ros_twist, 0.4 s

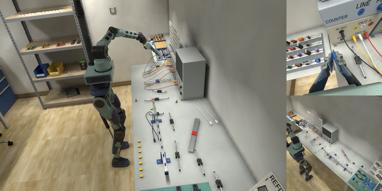R 540 563 116, 64 0 -77, 1 -100 1, 11. Base. Camera 342 -1589 994, -1 84 -55, 99 -6 -10

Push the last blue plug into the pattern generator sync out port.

twist: {linear: {x: 0.093, y: -0.121, z: -0.099}, angular: {x: 0.00, y: 0.00, z: -0.02}}
gripper: {position: 0.005}
cmd_vel: {linear: {x: 0.000, y: 0.000}, angular: {z: 0.000}}
